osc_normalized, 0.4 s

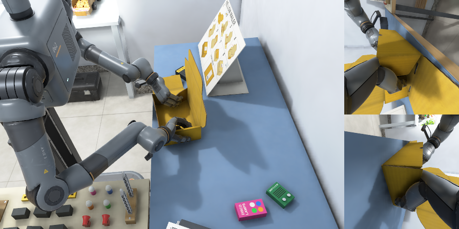R 484 -52 31, 77 10 -63, -13 99 0, 14, tips 18 30 124, 25 59 123, 6 61 123, -14 59 121. L 457 151 22, 75 8 -66, -11 99 -1, 0, tips 18 -40 123, 24 -55 124, 6 -51 124, -13 -47 120. Base. Camera 458 -790 932, -2 69 -72, 100 -5 -8

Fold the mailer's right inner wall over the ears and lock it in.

[-0.006, 0.001, 0.048, 0.000, 0.072, 0.003, 1.00, 0.004, 0.014, -0.002, 0.000, 0.000, 0.000, 0.000, -0.007, 0.000, 0.000, 0.000, 0.000, -0.006, 0.008, 0.024, -0.001, 0.026, 0.018, 1.00, 0.003, 0.014, 0.013, 0.006, -0.014, 0.011, 0.000, -0.006, 0.002, 0.000, 0.000, 0.000, 0.000, 0.000, 0.000]
